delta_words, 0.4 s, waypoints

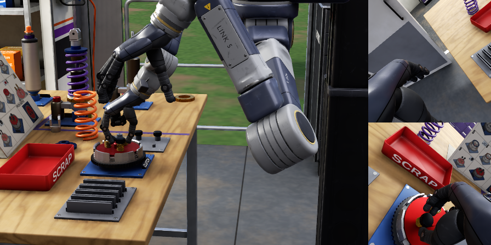R -176 515 1565, 0 100 1, -99 0 15, 28, tips 14 25 124, 23 68 125, 6 68 125, -10 40 65, -21 39 58. L -86 275 1088, 0 100 0, 99 0 -15, 96, tips 15 12 123, 21 -106 124, 4 -106 125, -13 -107 122, -28 -104 102. Base. Camera 603, 0 29 96, 100 1 0

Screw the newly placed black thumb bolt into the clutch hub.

R away 2 ccw 21 close 9t501506500i501497500m500496500r500500501l501499502 L right 0 tipaway 0
